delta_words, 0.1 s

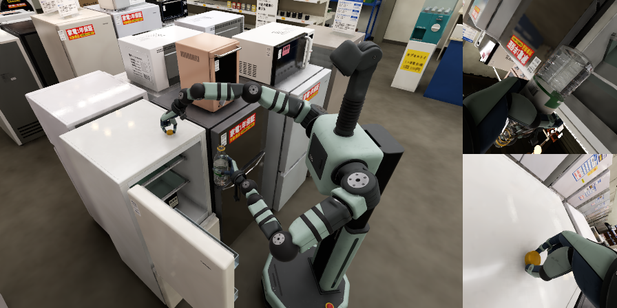R -293 704 1033, -1 100 0, -100 -1 7, 15, tips 13 20 104, 13 58 105, 6 37 53, -9 36 47. L -68 784 877, -94 0 33, -33 0 -94, 46, tips 13 -14 104, 17 -77 106, 3 -68 105, -11 -70 102. Camera 1870, 0 63 77, 100 0 0

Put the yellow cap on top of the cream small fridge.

R right 1 down 4 close 15t501515497i502484496m500500500r500500500 L right 0 close 15t499486499i500504501m500508498r500502500
